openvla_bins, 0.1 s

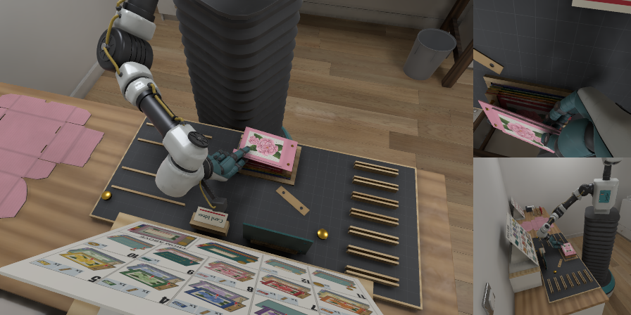R 21 -14 766, 72 -57 40, -9 49 87, 1, tips 16 39 125, 24 55 126, 7 55 125, -10 43 56, -22 42 51. Base. Camera 725, -3 -53 -85

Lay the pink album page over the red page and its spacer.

128 128 129 129 127 128 0 128 128 128 128 128 128 128 128 128 128 128 128 128 128 128 128 128 128
